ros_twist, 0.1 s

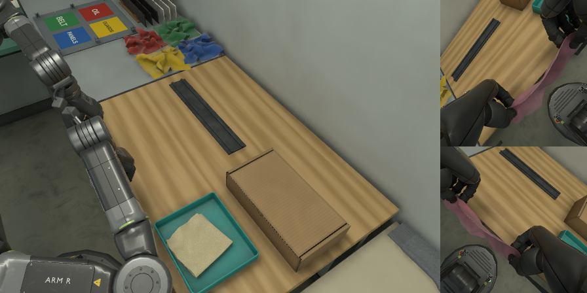R 330 -64 129, -45 11 -88, 87 24 -42, 0, tips 16 47 121, 21 57 125, 4 55 124, -13 52 122, -28 54 110. L 330 120 129, -42 10 -90, -88 22 43, 0, tips 10 -50 120, 18 -54 126, 4 -57 126, -13 -48 122, -27 -51 109. Base. Camera 298 -649 841, 36 55 -76, 84 -54 0

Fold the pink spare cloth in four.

right_twist: {linear: {x: 0.067, y: -0.001, z: -0.047}, angular: {x: -0.03, y: -0.15, z: -0.04}}
right_gripper: {position: 0.000}
right_thumb: {thumb_x: 0.000, thumb_y: 0.000, thumb_z: 0.000}
right_index: {index_x: 0.000, index_y: 0.000, index_z: 0.000}
right_middle: {middle_x: 0.000, middle_y: 0.000, middle_z: 0.000}
right_ring: {ring_x: 0.000, ring_y: 0.000, ring_z: 0.000}
right_little: {little_x: 0.000, little_y: 0.000, little_z: 0.000}
left_twist: {linear: {x: 0.071, y: -0.007, z: -0.049}, angular: {x: -0.04, y: -0.10, z: 0.01}}
left_gripper: {position: 0.000}
left_thumb: {thumb_x: 0.000, thumb_y: 0.000, thumb_z: 0.000}
left_index: {index_x: 0.000, index_y: 0.000, index_z: 0.000}
left_middle: {middle_x: 0.000, middle_y: 0.000, middle_z: 0.000}
left_ring: {ring_x: 0.000, ring_y: 0.000, ring_z: 0.000}
left_little: {little_x: 0.000, little_y: 0.000, little_z: 0.000}
cmd_vel: {linear: {x: 0.000, y: 0.000}, angular: {z: 0.00}}
